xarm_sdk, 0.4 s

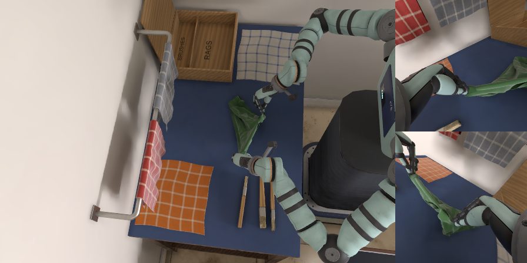R 467 -58 100, 0 34 -94, 100 0 0, 0, tips 11 36 105, 18 39 104, 2 42 106. L 526 137 101, -1 -43 -90, -100 1 0, 0, tips 11 -37 105, 18 -39 104, 8 -45 108. Base. Camera 519 560 1364, 13 -37 -92, -99 -12 -9
right.set_servo_cartesian([466.5, -57.9, 100.3, -179.8, -20.0, 90.1])
right.set_gripper_position(0)
right.move_thumb(10.5, 36.2, 105.3)
right.move_index(18.0, 39.1, 104.5)
right.move_middle(1.7, 41.9, 106.1)
left.set_servo_cartesian([526.0, 136.6, 101.3, 179.8, -25.2, -90.2])
left.set_gripper_position(0)
left.move_thumb(11.0, -36.6, 105.3)
left.move_index(17.6, -38.6, 104.3)
left.move_middle(7.6, -44.8, 107.8)
base.move(0.0, 0.0, 0.0)

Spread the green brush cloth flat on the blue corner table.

right.set_servo_cartesian([464.8, -63.2, 100.2, -179.8, -20.0, 90.1])
right.move_thumb(14.9, 60.4, 95.6)
right.move_index(16.2, 27.5, 99.3)
right.move_middle(4.3, 33.8, 102.3)
left.set_servo_cartesian([526.0, 136.8, 101.4, 179.8, -25.2, -90.2])
left.set_gripper_position(6)
left.move_thumb(15.6, -61.2, 94.5)
left.move_index(15.5, -25.8, 97.8)
left.move_middle(4.6, -32.2, 101.4)
base.move(0.0, 0.1, 0.0)
